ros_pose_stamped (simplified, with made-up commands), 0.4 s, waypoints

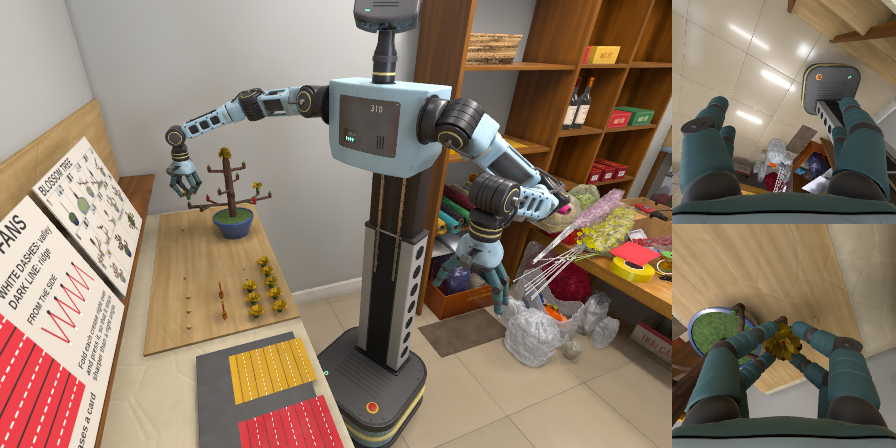R 318 -692 215, 0 0 -100, 53 -85 0, 12, tips 19 -13 129, 19 15 130, -19 12 129, -19 -17 130. L 260 396 286, 0 0 -100, 0 -100 0, 112, tips 19 66 131, 19 -66 131, -19 -66 131, -19 66 131. Base. Camera 897 556 751, -68 -57 -47, -65 76 2
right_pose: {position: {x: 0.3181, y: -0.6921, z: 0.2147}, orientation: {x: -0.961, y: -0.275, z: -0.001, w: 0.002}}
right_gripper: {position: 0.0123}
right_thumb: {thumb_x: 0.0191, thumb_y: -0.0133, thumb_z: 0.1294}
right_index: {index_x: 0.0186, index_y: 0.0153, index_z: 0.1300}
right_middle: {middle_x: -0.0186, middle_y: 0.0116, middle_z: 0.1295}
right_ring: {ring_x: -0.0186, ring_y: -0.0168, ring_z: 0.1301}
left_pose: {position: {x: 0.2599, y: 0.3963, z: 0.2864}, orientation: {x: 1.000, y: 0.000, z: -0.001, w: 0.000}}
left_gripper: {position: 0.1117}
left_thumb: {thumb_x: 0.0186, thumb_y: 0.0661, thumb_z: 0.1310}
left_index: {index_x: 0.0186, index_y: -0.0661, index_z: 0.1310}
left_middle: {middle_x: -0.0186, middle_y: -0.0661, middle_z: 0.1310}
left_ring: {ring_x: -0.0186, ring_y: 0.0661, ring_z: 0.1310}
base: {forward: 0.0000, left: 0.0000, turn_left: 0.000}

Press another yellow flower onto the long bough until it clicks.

right_pose: {position: {x: 0.3239, y: -0.6878, z: 0.2082}, orientation: {x: -0.962, y: -0.273, z: -0.001, w: 0.004}}
right_gripper: {position: 0.0004}
right_thumb: {thumb_x: 0.0181, thumb_y: -0.0080, thumb_z: 0.1270}
right_index: {index_x: 0.0186, index_y: -0.0001, index_z: 0.1242}
right_middle: {middle_x: -0.0186, middle_y: 0.0033, middle_z: 0.1263}
right_ring: {ring_x: -0.0186, ring_y: 0.0000, ring_z: 0.1232}
left_pose: {position: {x: 0.2597, y: 0.3963, z: 0.2864}, orientation: {x: 1.000, y: 0.000, z: -0.001, w: 0.001}}
base: {forward: 0.0002, left: 0.0001, turn_left: 0.000}
